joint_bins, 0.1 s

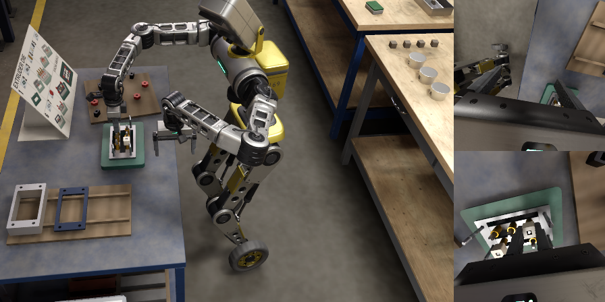R joints 90 16 -95 74 -89 85 -110, 511 -53 75, 0 0 -100, -20 -98 0, 23. L joints 113 63 -100 122 104 -93 136, 360 242 181, 0 0 -100, 98 -21 0, 110. Torso joints 409. Base. Camera 646 1340 1320, -28 -65 -71, -94 34 6

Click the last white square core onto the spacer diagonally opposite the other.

128 128 128 128 128 128 128 87 128 128 128 128 128 128 128 254 128 128 128 128
